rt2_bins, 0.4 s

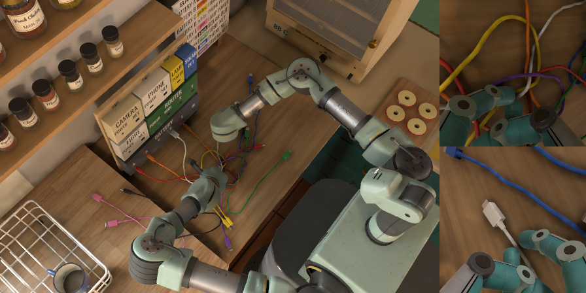R 591 -215 20, 29 -57 -77, -34 69 -64, 20, tips 0 26 98, 12 9 148, -11 5 148. L 486 -16 18, 24 -59 -77, 30 -71 64, 12, tips 0 -28 100, 7 -2 146, -6 -3 145. Base. Camera 148 435 1333, 27 -36 -89, -77 -64 2

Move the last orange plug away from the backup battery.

0 130 139 151 128 128 151 218 128 129 130 125 124 126 128 128 127 127 128 127 128 128 128 241 128 129 127 128 128 128 128 128 128 128 128 128
